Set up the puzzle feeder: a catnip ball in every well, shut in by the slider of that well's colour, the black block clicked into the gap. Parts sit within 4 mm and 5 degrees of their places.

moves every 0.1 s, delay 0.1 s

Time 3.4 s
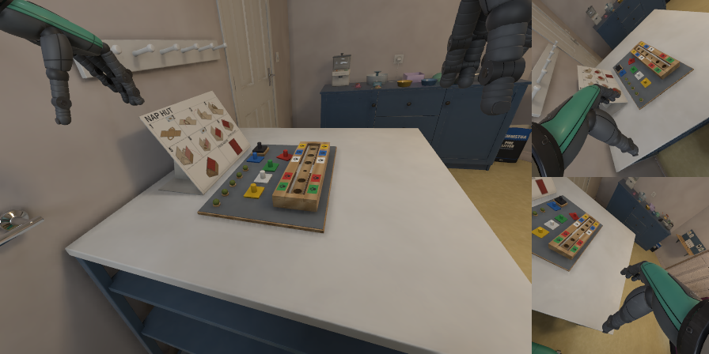C530 R547513306499600499540501592096t515488623i521606624m504606625r487607622l472604602e597494229 L436512339500600501459500409096t515512623i521394624m504394625r487393622l472396602e383519270 E525517

hold
B500501497
B500504488
B499508475
B499513462
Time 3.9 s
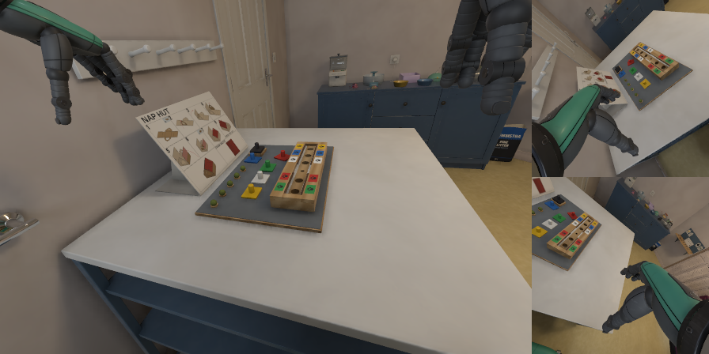C530 R547513306499600499540501591096t515488623i521606624m504606625r487607622l472604602e597494230 L436511339500600501459501409096t515512623i521394624m504394625r487393622l472396602e382519269 E525517

L499500500 B499517451
B499520440
B499522432
B499525425
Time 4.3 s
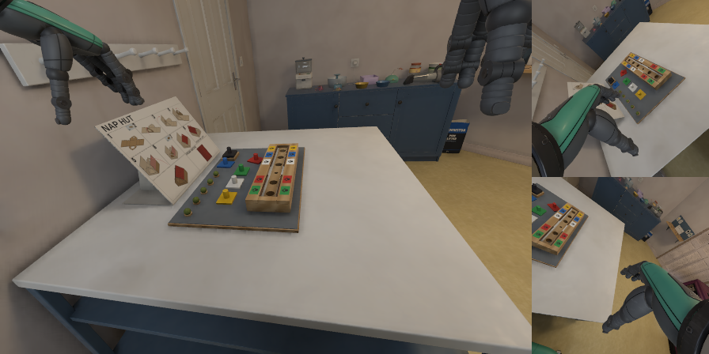C530 R547513306499600499540501591096t515488623i521606624m504606625r487607622l472604602e597494231 L436512339500600501459500409096t515512623i521394624m504394625r487393622l472396602e382519267 E525517

B499526421
B499527418
B500527419
B500527420
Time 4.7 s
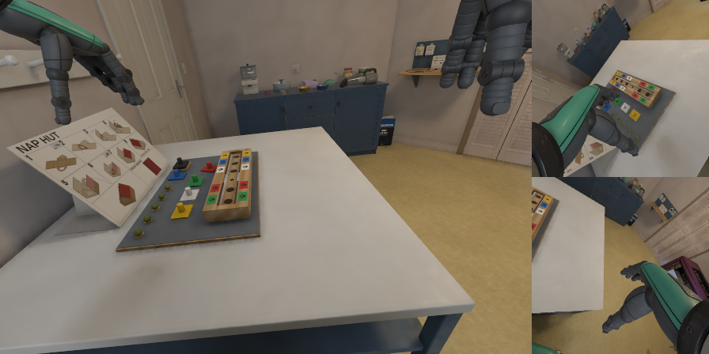C530 R547513306499600499540501591096t515488623i521606624m504606625r487607622l472604602e597494232 L436511339500600501459500409096t515512623i521394624m504394625r487393622l472396602e382519266 E525517

B499525425
B499522431
B499520439
B499517448
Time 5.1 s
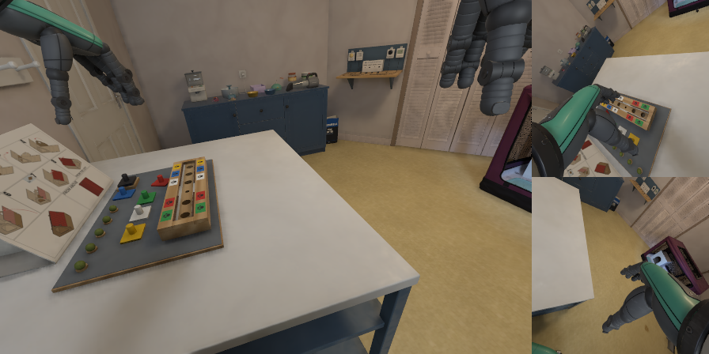C530 R547513306499600499540501592096t515488623i521606624m504606625r487607622l472604602e597494231 L436512339500600501459500409096t515512623i521394624m504394625r487393622l472396602e383519267 E525517

B499513460
B499509473
R501499499 B500505486
hold
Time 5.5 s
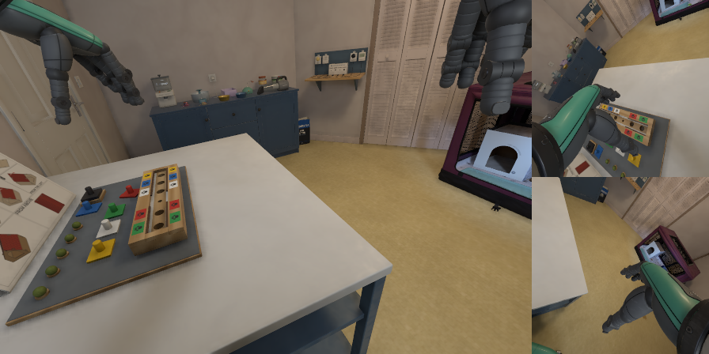C530 R547513306499600499540501592096t515488623i521606624m504606625r487607622l472604602e597494229 L436512339500600500459500409096t515512623i521394624m504394625r487393622l472396602e383519269 E525517

hold
hold
hold
hold
R500501500 L500501500
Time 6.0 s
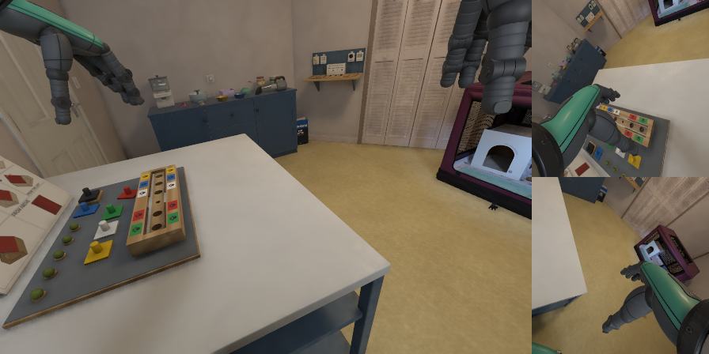C530 R547513306499600499540501591096t515488623i521606624m504606625r487607622l472604602e597494229 L436511339500600501459500409096t515512623i521394624m504394625r487393622l472396602e383519270 E525517

R501507501e503513509 L501506501e501506502
R502516502499500500500e506529517 L501515502499500500500e502515504
R502526504e507540522 L502525503e503527508
R501530504499500501500e507543522 L502530504e503535510
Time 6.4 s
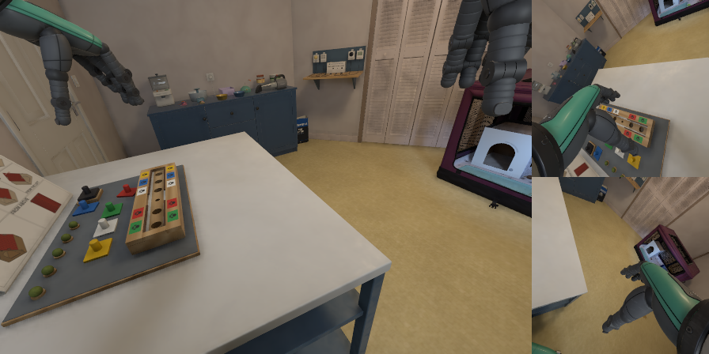C530 R547513305499600499540501592096t515488623i521606624m504606625r487607622l472604602e598497231 L435512338500600500460500409096t515512623i521394624m504394625r487393622l472396602e383519270 E525517

R500530502e507542520 L501530502500500501500e503538511
R500526499e505538518 L499525499e503535511
R500520498e503533516 L499520498500500500500e503530509
R499518498e502530515 L499518498e503527508
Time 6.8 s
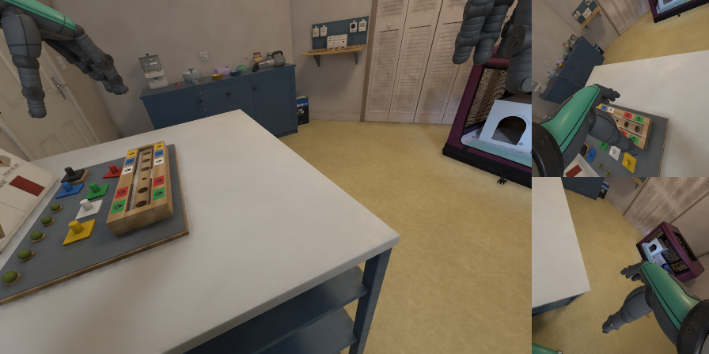C534 R543511299498600498539502592096t515488623i521606624m504606625r487607622l472604602e598501234 L432509331499600500460499408096t515512623i521394624m504394625r487393622l472396602e381521266 E525517

R499518498e501529515 L499518498e503527508
R499513497501500499500e500527515 L499513498e504523506
R499504496e497519512 L499505497501500500500e503513502
R499498496e497508507 L499498496
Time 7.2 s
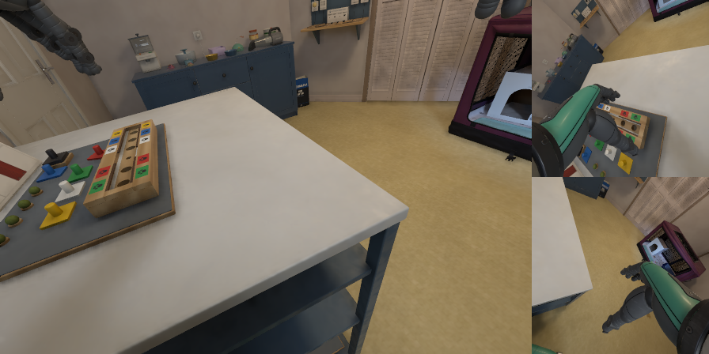C537 R540504293499600499538501592096t515488623i521606624m504606625r487607622l472604602e596499235 L428503324499600500461499408096t515512623i521394624m504394625r487393622l472396602e379517262 E525517

R499496497
hold
hold
hold
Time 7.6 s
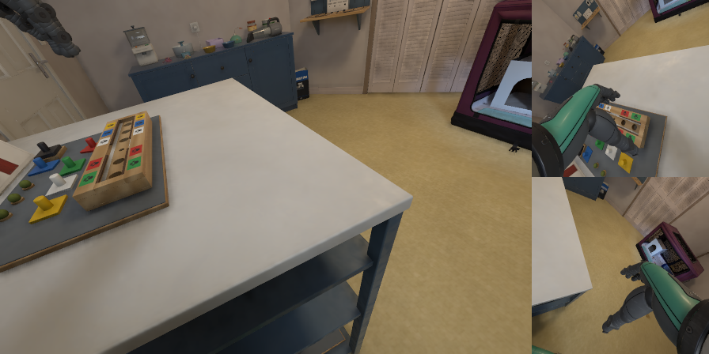C538 R539501291499600499538501592096t515488623i521606624m504606625r487607622l472604602e595497235 L427500322499600501462501408096t515512623i521394624m504394625r487393622l472396602e379516261 E525517

E512499
E537496
E572492
E605489
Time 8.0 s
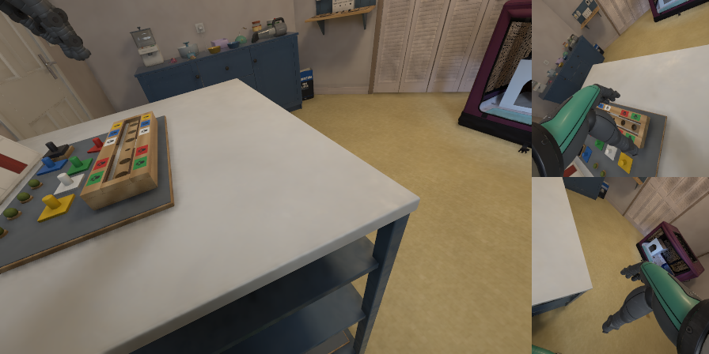C536 R544502289499600499544501590096t515488623i521606624m504606625r487607622l472604602e595498228 L434501327499600501455500411096t515512623i521394624m504394625r487393622l472396602e382516269 E529516

E628486
E633486
E621487
E593490
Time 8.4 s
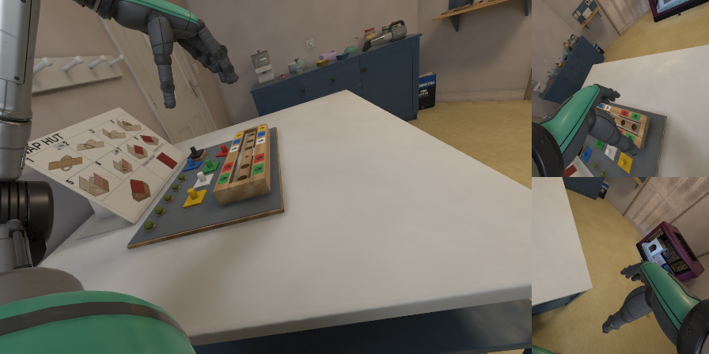C527 R565506265499600500578501563096t515488623i521606624m504606625r487607622l472604602e587502189 L481505345500600501422500437096t515512623i521394624m504394625r487393622l472396602e409520314 E554513

hold
hold
hold
hold
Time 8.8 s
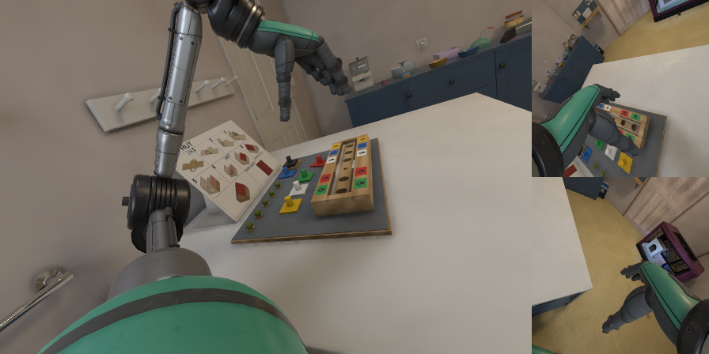C518 R573509242499600500594501534096t515488623i521606624m504606625r487607622l472604602e568505163 L520508346500600501406500466096t515512623i521394624m504394625r487393622l472396602e441523339 E572512

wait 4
Lr500504501
Li501500500m501500500r500524499l501512505
Li502500500m502500500r501558481l505543504
Lr502560455l507563481
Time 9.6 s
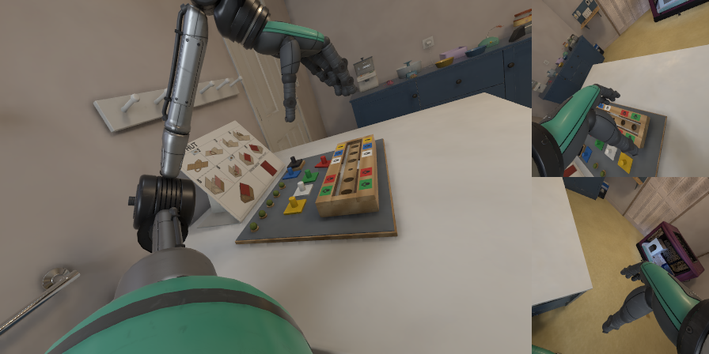C518 R573509242499600500594501533096t515488623i521606624m504606625r487607622l472604602e568505162 L521508345500600501406500467096t515512623i521394624m504394625r487400622l472398603e442523340 E572511

Li502500500r502540450l506551455
Ll502524457
Lr501502488l500503475
Ll500500494
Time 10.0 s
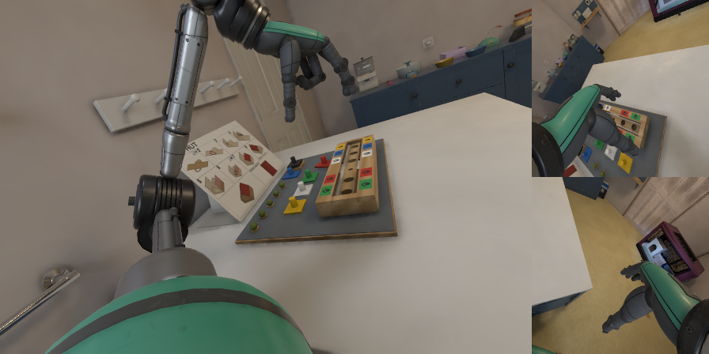C518 R573509242499600500594501533096t515488623i521606624m504606625r487607622l472604602e568505162 L521508345500600501406500467096t515512623i524395624m506394625r489460573l479462568e442523340 E572511

Lr501500498l501500498
Lr500499495l501499497e495496497
L500500499r500499496e490491493
L500499499r500500498e486488490
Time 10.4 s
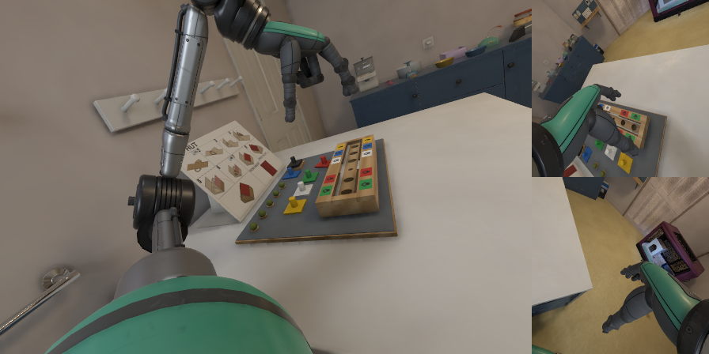C518 R573509242499600500594501533096t515488623i521606624m504606625r487607622l472604602e568505162 L521508345500600501406500467096t515512623i524395624m506394625r490460569l479462561e442523340 E572511

Lr500500499e485486488
Le484484486
L498501501t500497501i500506501m500503500e485487487
L492505504500498499500t500491501i500512501m500509500e487501494
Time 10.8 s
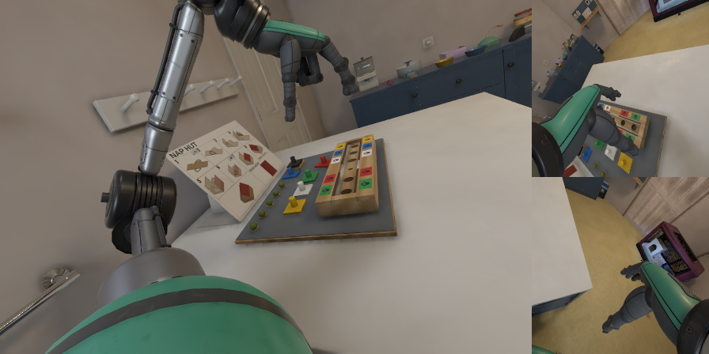C518 R573509242499600500594501533096t515488623i521606624m504606625r487607622l472604602e568505162 L521508345500600501406500467096t515512623i524395624m506394625r490460566l479461560e436517335 E572511

L484511508500495499500t500488501i500514501m500512500e487514498
L474520513500490500500t500489500i500512500m500512500e479521495
L466526517500486501500t500489500i500511500m500512500e469520486
L461527518500483501500t500487500i500511500m500512500e462514476
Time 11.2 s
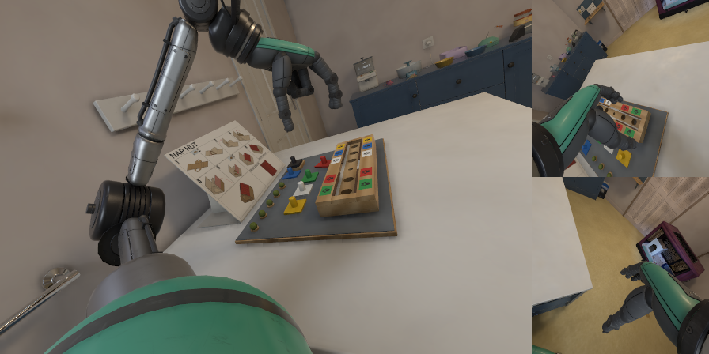C518 R573509242499600500594501533096t515488623i521606624m504606625r487607622l472604602e568505162 L515513348500600501408501460078t515501624i524409626m506405625r490460566l479461560e429520332 E572511

L459527518500482500500t500486500i500511500m500512500
L461527518500481500500t500488500i500512500m500512500e467512471
L464527518500481501500t500489500i500505500m500511500e472512473
L466527517500481501500t500497500i500505500m501505500e476509473
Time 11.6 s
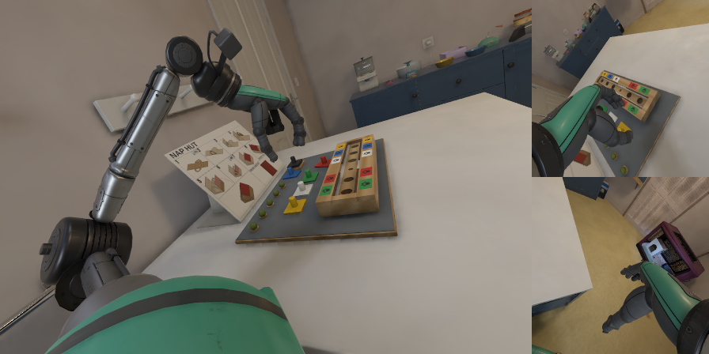C518 R573509242499600500594501533096t515488623i521606624m504606625r487607622l472604602e568505162 L499524356501600500421501438049t515486624i524423626m506420625r490460566l479461560e414526321 E572511

L465526517500481501500t500498500m501504500e478507472
L464525517501481501500t500501500i500502500m500501500e482513476
L464526517501481501500t500495499i500503499m500503499r500500499l500500499e487525485
L463527518500481500500t500499500i500500499m500501500r499500500l500501500e492536492
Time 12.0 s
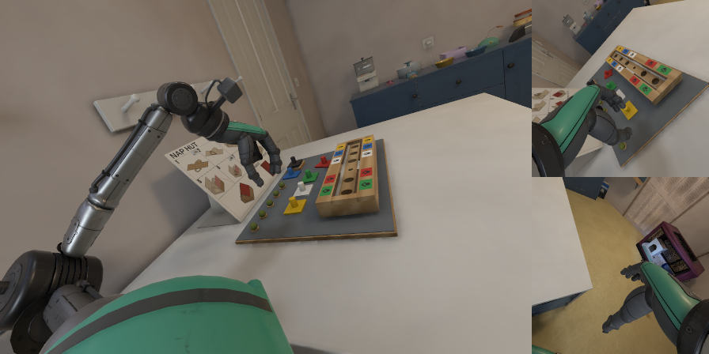C518 R573509242499600500594501533096t515488623i521606624m504606625r487607622l472604602e568505162 L485536363500600500441500419039t515481624i524428626m507427625r490460566l479461560e405531311 E572511

L462529519500482500500t500498500i500501500m500501500r499500500l500501500e493535491
L464532518500483501500t500495500i500502500m500503500r500499499l500500499e494533489
L470533514501486501500t500499500i500500501m500501500r501500500l500499500e496531488
L481530509500491501500i500499500m500499500e499528492
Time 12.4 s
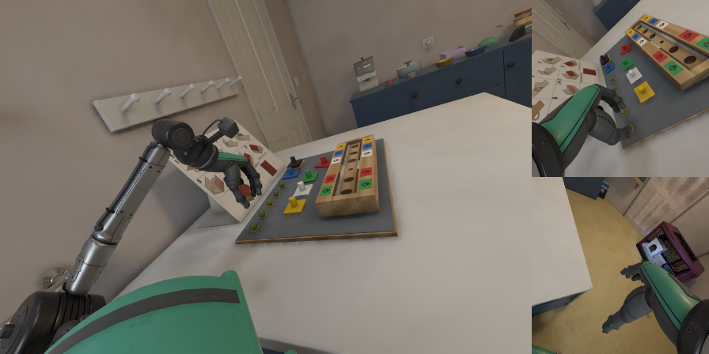C518 R573509242499600500594501533096t515488623i521606624m504606625r487607622l472604602e568505162 L468550371501600500466500406033t515477624i524430625m506429625r490460565l479461559e402548305 E572511

L492523504500495501500r500500501e499519494
L498513501
Li500499500
hold
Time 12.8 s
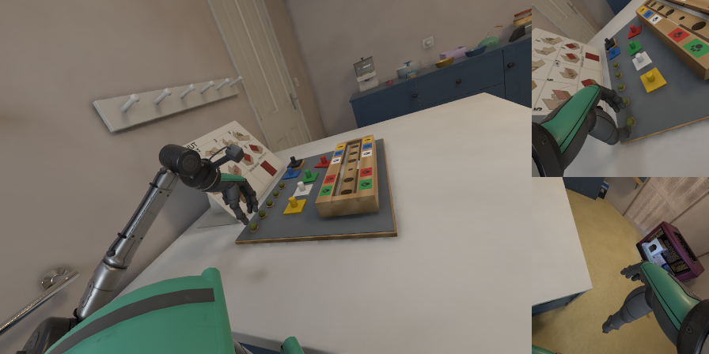C518 R573510242499600500594501533096t515488623i521606624m504606625r487607622l472604602e568505162 L465558373500600500472500404035t515478624i524428625m506428625r490460566l478461559e402553303 E572511

hold
hold
hold
L498511501t500495500i500505500m500505500
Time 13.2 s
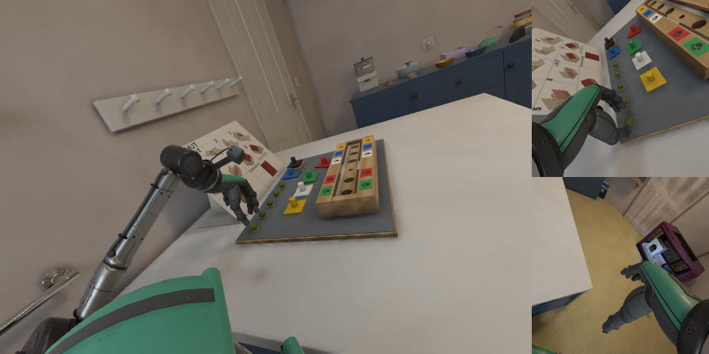C518 R573510242499600500594501533096t515488623i521606624m504606625r487607622l472604602e568505162 L465559373500600500472500404036t515478624i524428625m506428625r490460566l478460559e402553303 E572511

L497521501
L498521501i500505500m500505500
L499514500t500496500i500505500m500505500
L500507500t500497500i500505500m500505500
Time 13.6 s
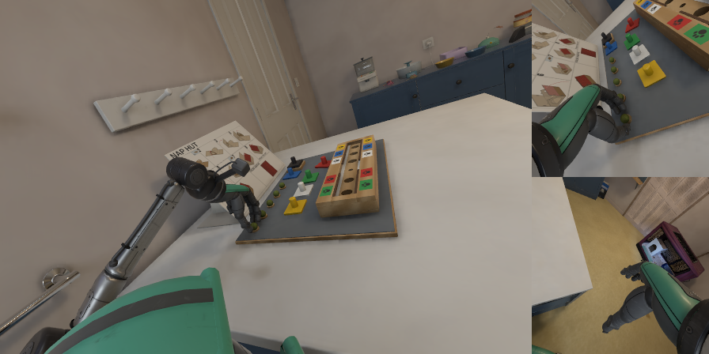C518 R573510242499600500594501533096t515488623i521606624m504606625r487607622l472604602e568505162 L464565374500600500472500404026t515474624i524433625m506433625r490460566l478460559e401555300 E572511

Lt500497500i500505500m500505500
Lt500496500i500505500m500505500
Li500505500m500505500
Lt500501500i500505500m500505500
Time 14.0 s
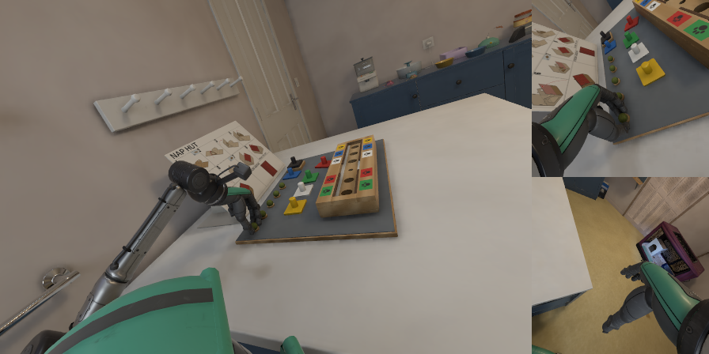C518 R573510242499600500594501533096t515488623i521606624m504606625r487607622l472604602e568505162 L464567374500600500472500404016t515470624i524439625m506439625r490460566l478460559e400555299 E572511

L500498500i500505500m500505500
L500491500t500496499i499501499m500501499
L500481499t501490498i499501499m500502499r500500498l501500499e504497510
L504470499t501485496i499502498m500503497r500500497l501500497
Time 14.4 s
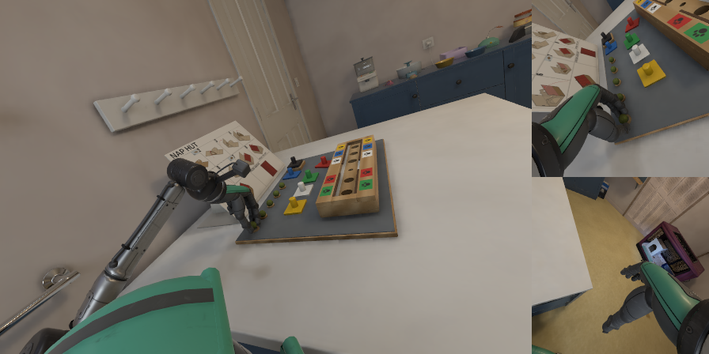C518 R573510242499600500594501533096t515488623i521606624m504606625r487607622l472604602e568505162 L464564373500600500472500404015t515472624i524442625m506442625r490460566l478460559e401555300 E572511

L511465499i499504499
L527473497t500489497i499506498m499506497r500500497
L541485494500501500500r500500497l500500498
L551495493500502500500i499507498l500500498e519487532
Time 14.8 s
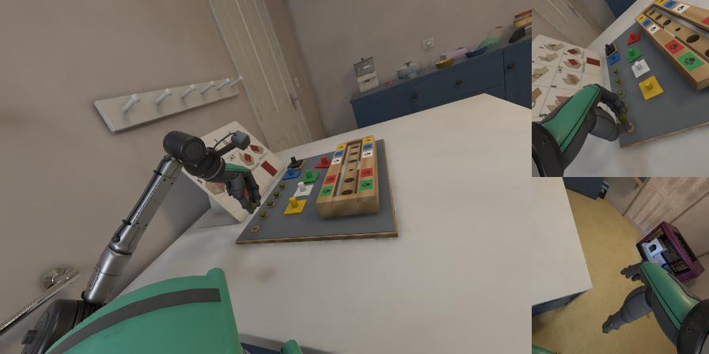C518 R573510242499600500594501533096t515488623i521606624m504606625r487607622l472604602e568505162 L472553373500600500472500404013t515468624i524441625m506441625r490460563l479460556e404550308 E572511

L554498493500502500500i499506498r500500497l500500498e524488535
L556500493500502500500r500500497l500499498e528488536
L556499492
L555500492500502500500t501489497m500505498r500499497l500499498
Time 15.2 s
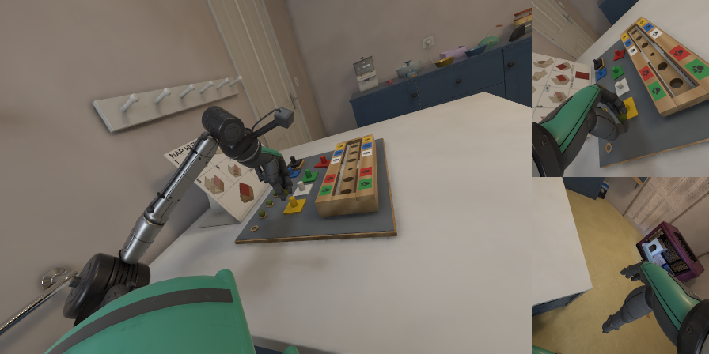C518 R573509242499600500594501533096t515488623i521606624m504606625r487607622l472604602e568505162 L493551370500600500469500405012t515469624i524441625m506441625r490460559l479460554e413544322 E572511

L555500492500502500500
L553500493500502499500
L548502493r499499499l500499498
L535506495501501499500
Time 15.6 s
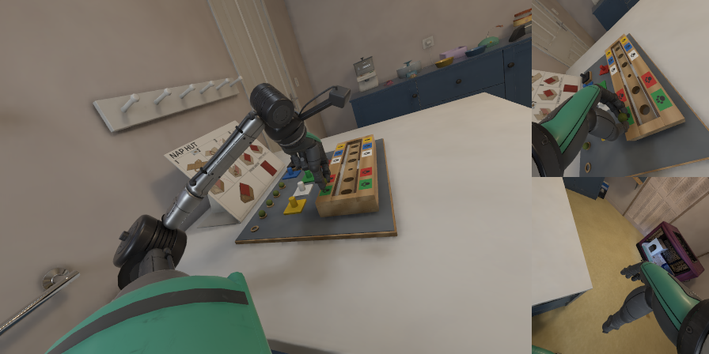C518 R573509242499600500594501533096t515488623i521606624m504606625r487607622l472604602e568505162 L515552367500600500467500406012t515469624i524441625m506441625r490459557l478459552e428539335 E572511

L521509497
L508506499r500498499
L502502499
hold
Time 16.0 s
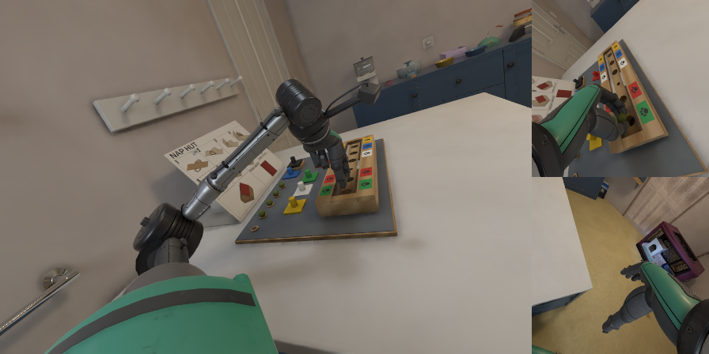C518 R573509242499600500594501533096t515488623i521606624m504606625r487607622l472604602e568505162 L523554366500600501466500406012t515469624i524441625m506441625r490458556l478458551e436539340 E572511

hold
L499506500499500501500t501492498i499504499m500504499
L498511500t500497500i500501500m500501500
L498511500t500501500i500499500m500499500
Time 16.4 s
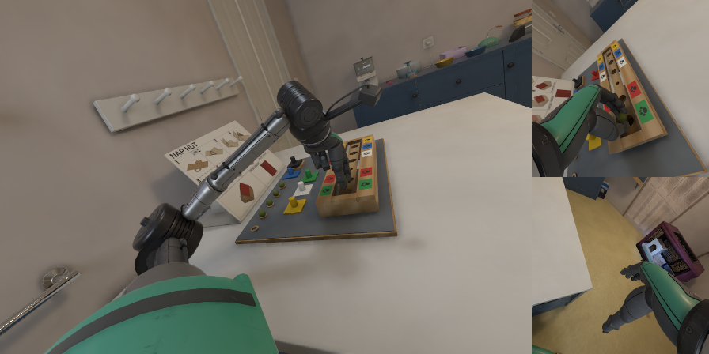C518 R573509242499600500594501533096t515488623i521606624m504606625r487607622l472604602e568505162 L523556366499600500466500406013t515469624i524441625m506441625r490457556l478458550e436539340 E572511

L499507500t500501500i500499500
L500504500t500502500i500498500m500498500
Lt500502500i500498500m500497500
Lt500503500i500496500m500496500
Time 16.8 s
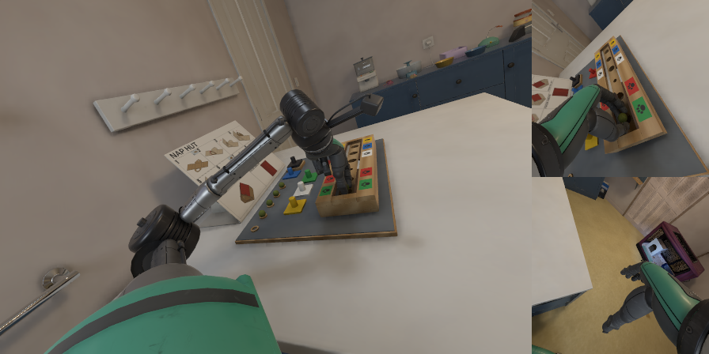C518 R573509242499600500594501533096t515488623i521606624m504606625r487607622l472604602e568505162 L523559366499600500466500406017t515471624i524440625m506438625r490457556l478458550e435538339 E572511

L500498500i500496500
L498491500i500496500m500499500
L493483502i500496500m500498500r500501502l500501501
L479481508t500499500i500498500r500502504l500501503e490504495
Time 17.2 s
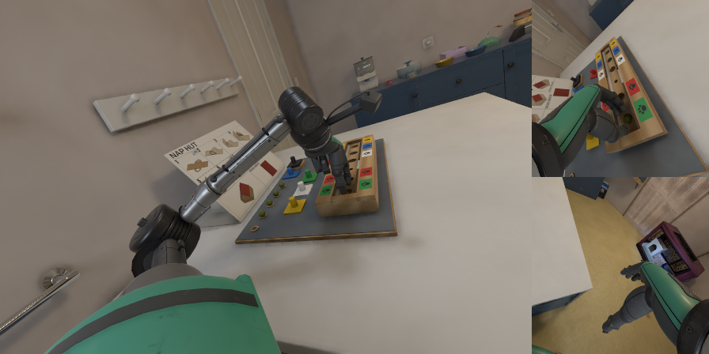C518 R573509242499600500594501533096t515488623i521606624m504606625r487607622l472604602e568505162 L522555366499600500466499406023t515473624i524435625m506436625r490457556l478458551e435538339 E572511

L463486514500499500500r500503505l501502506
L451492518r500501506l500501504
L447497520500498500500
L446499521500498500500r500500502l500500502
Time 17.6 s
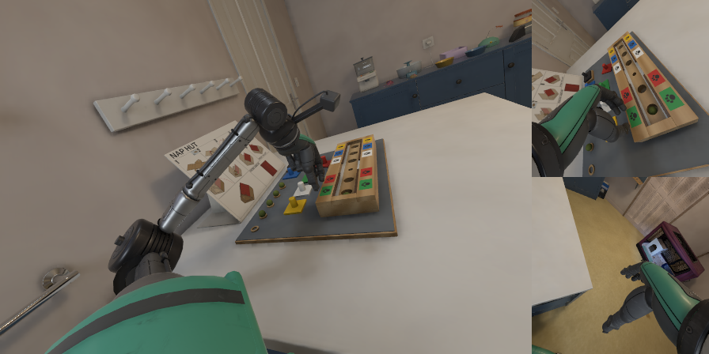C518 R573510242499600500594501533096t515488623i521606624m504606625r487607622l472604602e568505162 L507552372499600500467500406024t515473624i524434625m506434625r490460562l478460556e426540334 E572511

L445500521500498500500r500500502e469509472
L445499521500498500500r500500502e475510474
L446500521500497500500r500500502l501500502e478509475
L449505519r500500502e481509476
